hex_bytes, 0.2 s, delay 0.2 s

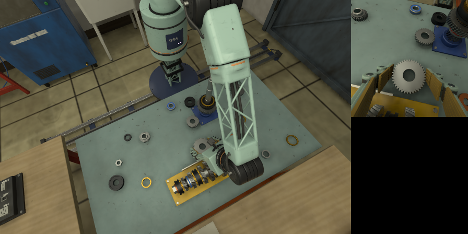R 74 840 242, -28 85 45, 85 0 53, 91. Camera 1618, -7 90 44, 100 7 0

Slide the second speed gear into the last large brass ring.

8958107568008008008B6
